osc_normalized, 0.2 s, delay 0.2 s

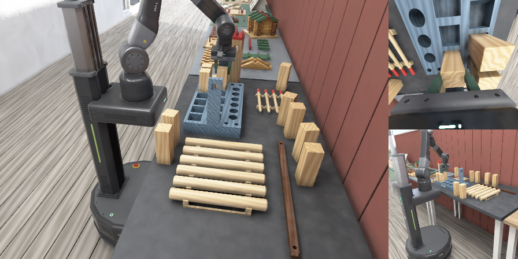R 433 173 954, 0 26 -97, -100 2 0, 50. Base. Camera 487 -1086 1454, -12 82 -56, 99 15 1

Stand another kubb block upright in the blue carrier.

[0.000, 0.000, 0.000, 0.000, 0.000, 0.000, -0.17, 0.000, 0.000, 0.000]
